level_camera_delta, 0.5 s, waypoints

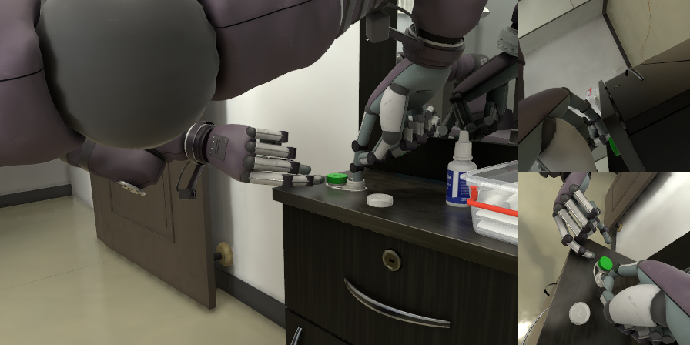R 167 141 564, 5 99 -15, -32 15 94, 0, tips 34 88 106, 30 118 140, 6 31 67, -9 30 62, -21 30 57. L 66 152 670, 97 21 13, -14 2 99, 35, tips 15 -7 139, 15 -78 140, 6 -35 80, -9 -32 70, -22 -32 63. Camera 789, -1 21 98, 100 4 0

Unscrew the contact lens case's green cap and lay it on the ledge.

R500505499497500499500t500500500i499496502m500500500r500500500l500500500 L517501483499509500501t500500500i500500500m501500500r500500500l500500500
